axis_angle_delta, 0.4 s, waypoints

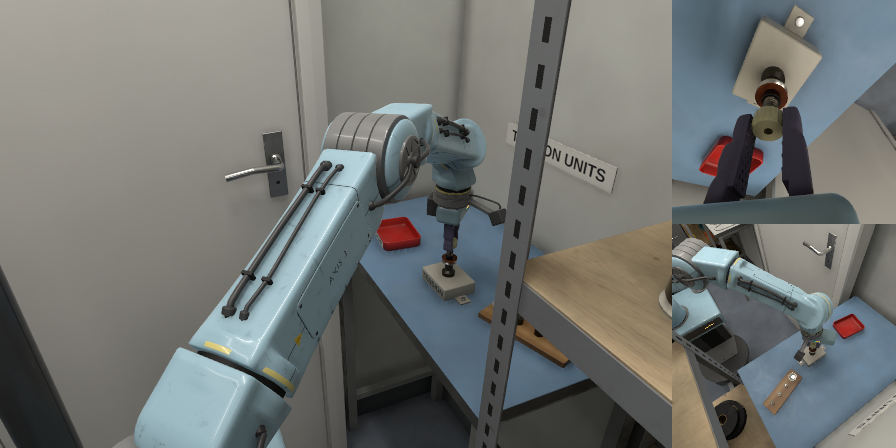R 586 441 107, -1 -1 -100, -75 -66 1, 23. Camera 126 -249 609, 28 83 -49, 94 -35 -5

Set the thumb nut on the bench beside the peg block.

position: 0.9 -0.4 0.3; rotation: 0.01 0.01 1.00 44.7; gripper: 0.0
